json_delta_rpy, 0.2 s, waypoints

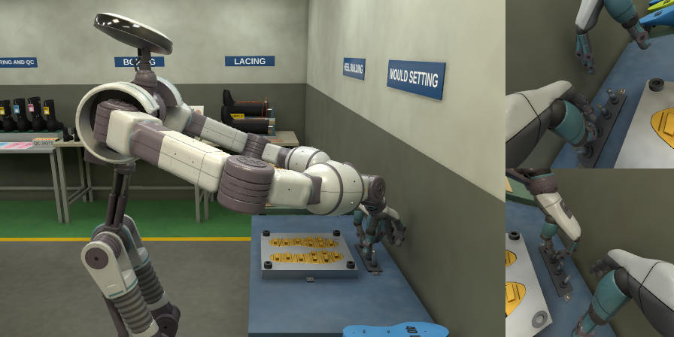R 836 -147 940, -1 0 -100, 82 57 -1, 119, tips 22 -14 152, 33 127 155, 9 130 154. L 835 23 884, 0 0 -100, -83 56 0, 12, tips 22 -42 153, 34 -73 155, 9 -75 155. Base. Camera 439 -1426 1547, -2 97 -26, 100 1 -1

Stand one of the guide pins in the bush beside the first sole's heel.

{"right": {"position": {"x": 0.1, "y": -0.8, "z": 0.7}, "thumb": {"thumb_x": -0.1, "thumb_y": -0.1, "thumb_z": 0.2}, "index": {"index_x": 0.7, "index_y": 3.7, "index_z": -1.2}, "middle": {"middle_x": 0.0, "middle_y": -0.6, "middle_z": 0.0}}, "left": {"position": {"x": 0.1, "y": 0.0, "z": 0.9}, "rotation": {"roll": 0.1, "pitch": 0.2, "yaw": 0.3}, "grip": 0.02, "thumb": {"thumb_x": 0.0, "thumb_y": -4.5, "thumb_z": 0.0}, "index": {"index_x": 0.0, "index_y": 6.6, "index_z": 0.0}, "middle": {"middle_x": 0.0, "middle_y": 5.1, "middle_z": 0.0}}, "base": {"forward": -0.1, "left": 0.1, "turn_left": 0.0}}
